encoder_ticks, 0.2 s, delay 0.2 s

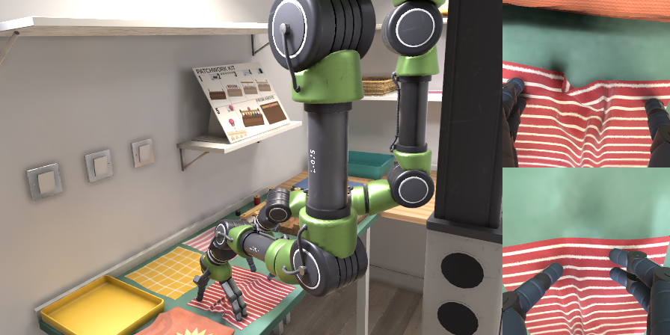R joints -27 -8 94 -21 -51 -145, 440 -76 35, 0 0 -100, -100 0 0, 50, tips 0 -34 146, 12 33 147, -12 33 147. L joints -21 -7 91 -18 -47 -151, 454 107 19, 0 0 -100, 100 0 0, 126, tips 0 75 146, 12 -74 146, -12 -75 146. Torso joints 735. Base. Camera -212 786 670, 59 -76 -28, -80 -60 -6
1746,1955,3119,1805,1467,394,50,0,-34,146,12,33,147,-12,33,147,1812,1963,3081,1839,1514,330,126,0,75,146,12,-74,146,-12,-75,146,735,0,0,2048

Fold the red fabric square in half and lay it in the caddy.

1746,1955,3120,1804,1467,394,51,0,-34,146,12,33,147,-12,33,147,1810,1959,3101,1838,1502,327,126,0,76,145,12,-73,147,-12,-75,147,735,0,0,2048
